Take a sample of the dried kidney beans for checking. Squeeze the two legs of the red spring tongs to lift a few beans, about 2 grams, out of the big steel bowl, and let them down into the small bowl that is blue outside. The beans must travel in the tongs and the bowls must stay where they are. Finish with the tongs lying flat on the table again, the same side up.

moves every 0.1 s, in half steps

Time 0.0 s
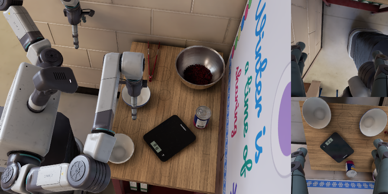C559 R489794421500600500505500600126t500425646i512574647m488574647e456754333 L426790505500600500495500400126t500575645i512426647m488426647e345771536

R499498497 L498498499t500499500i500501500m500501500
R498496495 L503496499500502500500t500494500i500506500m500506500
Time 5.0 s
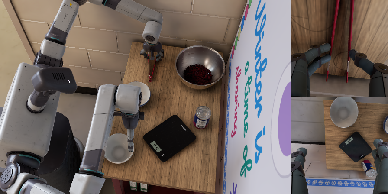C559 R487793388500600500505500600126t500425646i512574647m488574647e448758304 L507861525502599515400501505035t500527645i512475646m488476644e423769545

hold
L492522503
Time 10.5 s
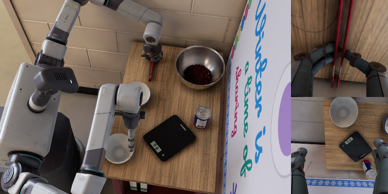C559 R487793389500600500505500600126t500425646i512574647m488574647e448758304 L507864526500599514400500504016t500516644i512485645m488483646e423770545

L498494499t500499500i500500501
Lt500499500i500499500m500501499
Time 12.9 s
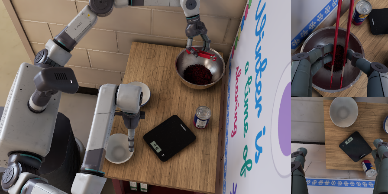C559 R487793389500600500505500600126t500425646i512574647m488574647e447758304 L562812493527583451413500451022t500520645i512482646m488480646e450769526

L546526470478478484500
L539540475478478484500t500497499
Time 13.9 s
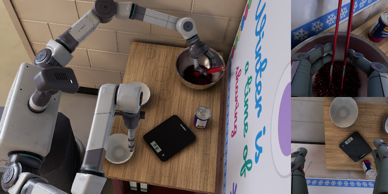C559 R487793389500600500505500600126t500425646i512574647m488574647e447758304 L573837488548566443424500435025t500522646i512481647m488479647e450784533

Lt500497499i500501499
L496498500
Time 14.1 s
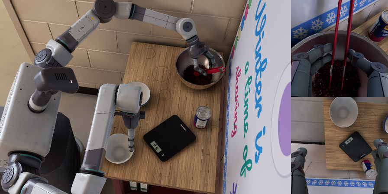C559 R487793389500600500505500600126t500425646i512574647m488574647e447758304 L572837488548566443424500435026t500522646i512481647m488478647e450784534

hold
Lt500496499i500503499m500504499
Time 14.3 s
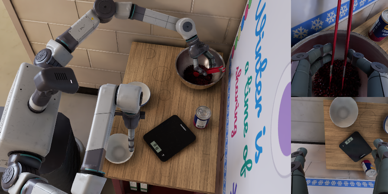C559 R487793389500600500505500600126t500425646i512574647m488574647e447758304 L572837488548566443424500435026t500522646i512480646m488478647e449784534

Lt500495498i500504499
Lt500494498i500505499m500505499
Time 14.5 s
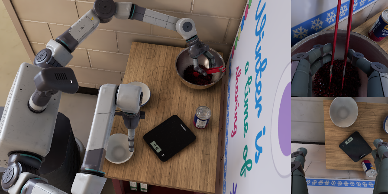C559 R487793389500600500505500600126t500425646i512574647m488574647e447758304 L572837488548566443424500435026t500522645i512480646m488478647e449784534

hold
Li500504499
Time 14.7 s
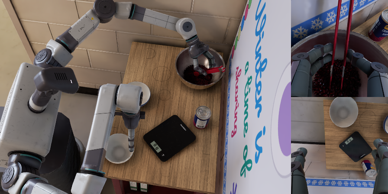C559 R487793389500600500505500600126t500425646i512574647m488574647e447758304 L572837488548566443424500435023t500521645i512481646m488479646e449784534

Lt500496499
Lt500497499i500502499m500503499
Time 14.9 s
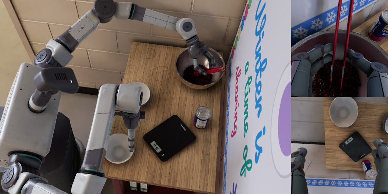C559 R487793389500600500505500600126t500425646i512574647m488574647e447758304 L572837488548566443424500435023t500520645i512482646m488480646e449784534

hold
Lt500498500m500502500
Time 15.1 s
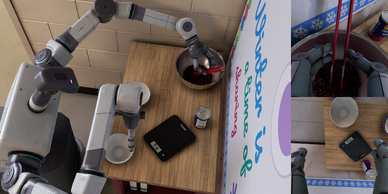C559 R487793389500600500505500600126t500425646i512574647m488574647e447758304 L572837488548566443424500435023t500521645i512481646m488480646e449784534

L497498497t500495499i500504499m500504499
L497500497t500491497i500507498m500507498
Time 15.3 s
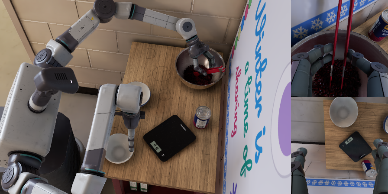C559 R487793389500600500505500600126t500425646i512574647m488574647e447758304 L572838488548566443424500435024t500521645i512481646m488479647e450784534

L496502498t500490496
L498502499t500490497i500507498m500508498
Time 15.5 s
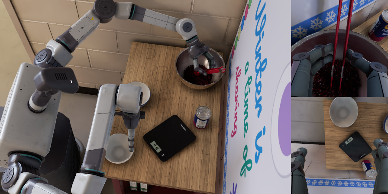C559 R487793389500600500505500600126t500425646i512574647m488574647e447758304 L572838488548566443424500436019t500518644i512483646m488481646e450784534

hold
Li500506498
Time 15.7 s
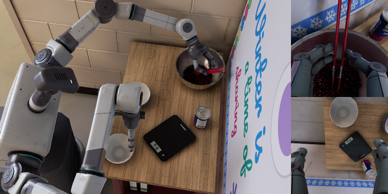C559 R487793389500600500505500600126t500425646i512574647m488574647e447758304 L573839488548566443424500436015t500516644i512484646m488483646e450785534

Li500507498m500506498
Lt500494498
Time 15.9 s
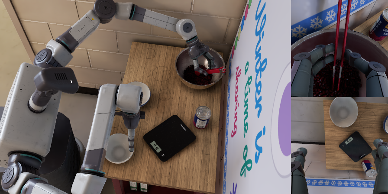C559 R487793389500600500505500600126t500425646i512574647m488574647e447758304 L573839488548566443424500436014t500515644i512485645m488484646e450785534

hold
Lt500493498m500505499
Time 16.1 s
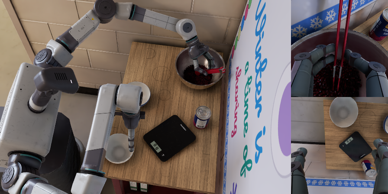C559 R487793389500600500505500600126t500425646i512574647m488574647e447758304 L573839488548566443424500435013t500515644i512486645m488484645e450785534

hold
hold
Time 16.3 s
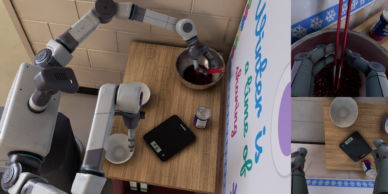C559 R487793389500600500505500600126t500425646i512574647m488574647e447758304 L573839488548566443424500435012t500515644i512486645m488485645e450785534

hold
hold
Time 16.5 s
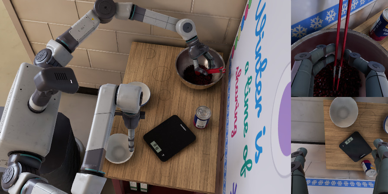C559 R487793389500600500505500600126t500425646i512574647m488574647e447758304 L573839488548566443424500435012t500514644i512486645m488485646e450785534

L496496498
Lt500493497i500507498m500506498
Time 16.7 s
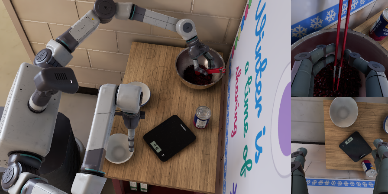C559 R487793389500600500505500600126t500425646i512574647m488574647e447758304 L572839488548566443424500435012t500514644i512486645m488485646e450785534

L496490498
L496482498t500492497
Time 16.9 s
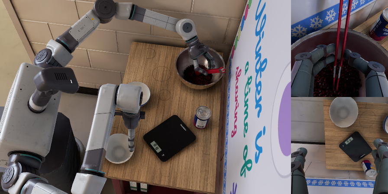C559 R487793389500600500505500600126t500425646i512574647m488574647e448758304 L572839488548566443424500435011t500514644i512487645m488485645e450785534

L494466498
L490452493
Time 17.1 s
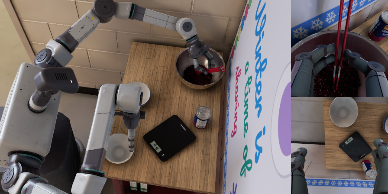C559 R487793389500600500505500600126t500425646i512574647m488574647e448758304 L572836488548566443424500435011t500514644i512487645m488485645e449784534

L479432489
L469422482
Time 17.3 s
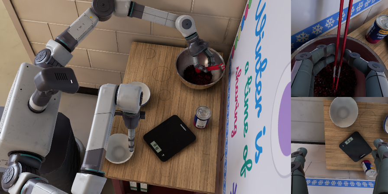C559 R488793389500600500505500600126t500425646i512574647m488574647e447758304 L571830487548566443424500435011t500514644i512487645m488485645e447781534

L456418477
L442420468
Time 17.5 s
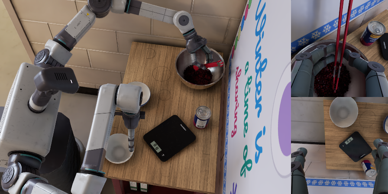C559 R487793389500600500505500600126t500425646i512574647m488574647e447758304 L567822485549566443424500435011t500514644i512487645m488485645e444776536

L430432465
L422442460
